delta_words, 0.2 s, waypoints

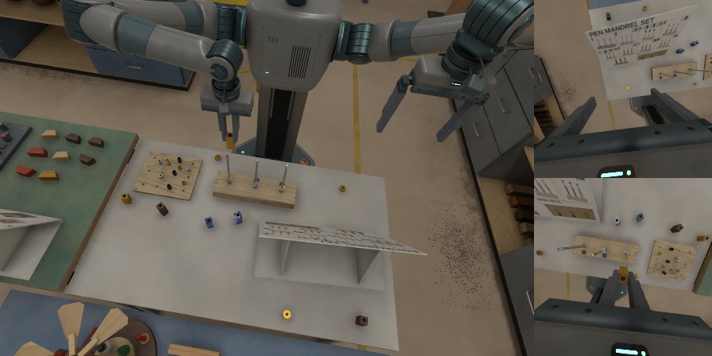R -65 665 546, 1 100 -1, -99 1 14, 21. L 360 469 425, 0 100 0, -99 0 15, 128. Base. Camera 1756, 6 85 52, 100 -7 0

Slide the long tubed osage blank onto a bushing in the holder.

R left 7 down 1 near 2 tipaway 0 close 21 L down 1 near 1 B500500500
